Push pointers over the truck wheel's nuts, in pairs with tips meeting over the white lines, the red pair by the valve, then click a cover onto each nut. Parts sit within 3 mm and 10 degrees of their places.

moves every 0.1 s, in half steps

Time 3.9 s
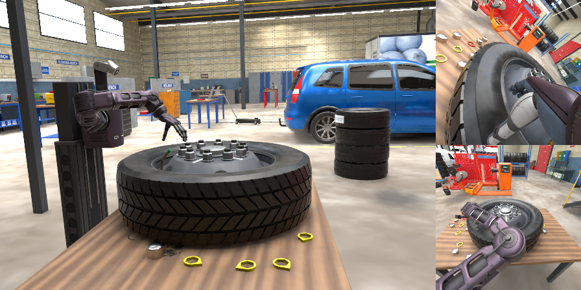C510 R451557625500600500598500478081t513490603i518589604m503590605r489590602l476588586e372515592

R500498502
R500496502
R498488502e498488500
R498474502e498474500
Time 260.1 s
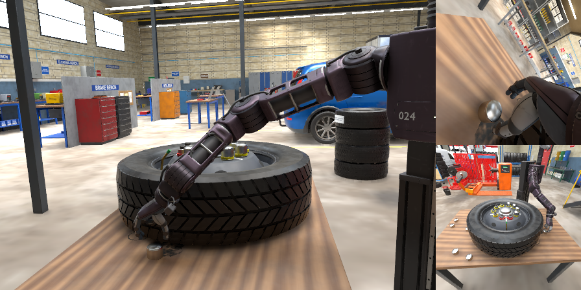C510 R453601475505597522402500521059t512504604i520575605m505575605r492534556l482533550e522521492

hold
R504508502
R504518502
R504528502
R504532500
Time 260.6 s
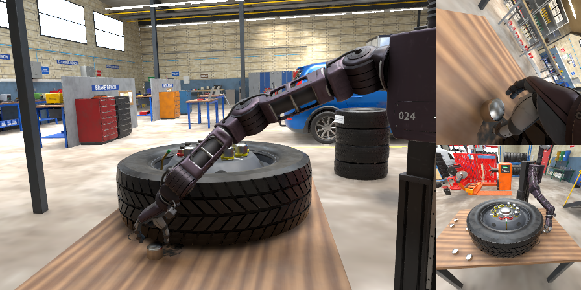C510 R453604475505597522402500521059t512504604i520575605m505575605r492534556l482533550e522523490

R504530500
R502524500t501507500i500494500m500494500
R502514500t501513500i500488500m500488500
R502508498t500513500i500488500m500488500
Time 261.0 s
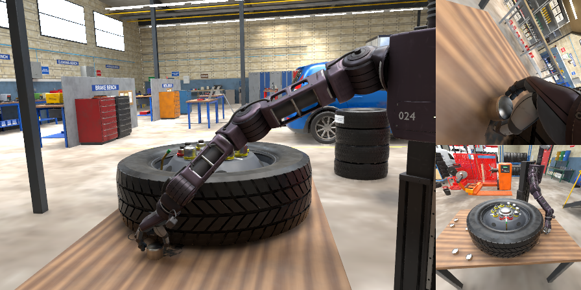C510 R453610475505597522402500521048t513509604i520569605m505570605r492534556l482533550e523527487

Rt500512500i500488500m500488500
Rt501500500i500499500m500501500
Rt501505499i500498499m500501499r500500499l500500499
Rt502511498i499496499m500499499r500500497l500500498
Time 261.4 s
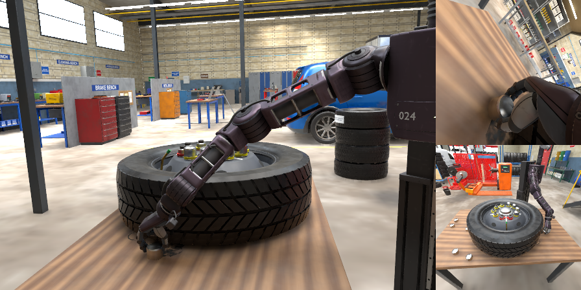C510 R453610475505597522402500521040t513513604i520565605m505565605r492534555l482533549e523527487

Rt501510498
Rt501510499i499493500m500495500l500500498
Ri500492499m500495499r500500498l500500498
R502494500t501507499i500493499m500496499r500500498
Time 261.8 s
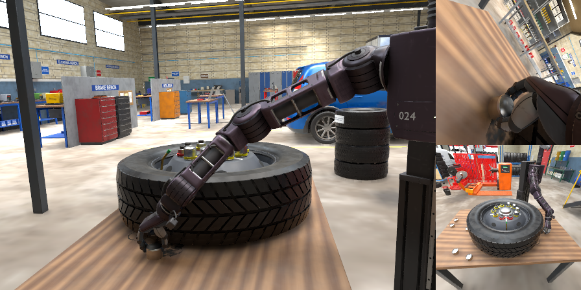C510 R453610475505597522402500521038t513514604i520565606m505564605r492534552l482533547e523527487

R502482500t501508499r500500498l501501498
R502464500i499495499r500500498
R502446500m500498500r500500498l500500498
R502430502
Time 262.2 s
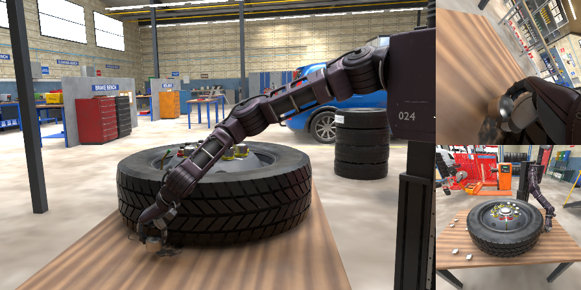C510 R453602475505597522402500521038t513513604i520565605m505563605r492534550l482534545e523524491

R500416504t501510499r499501498l500500498e498448540
R498406506i499494499m500497499l500501499e500444540
R498404508t501512498i499493499m500496499
R498402510i499492499m500495499r500501499
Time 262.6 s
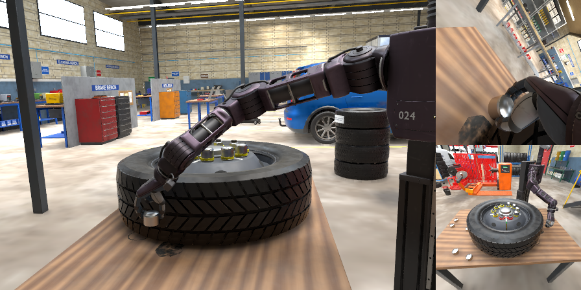C510 R452584477504597522402500521038t513514604i520565605m505563605r491535548l482535543e523513499

R496402512
R496404514r500501499
R496406516r500501499
R498406522t501510499i500493499m500497499
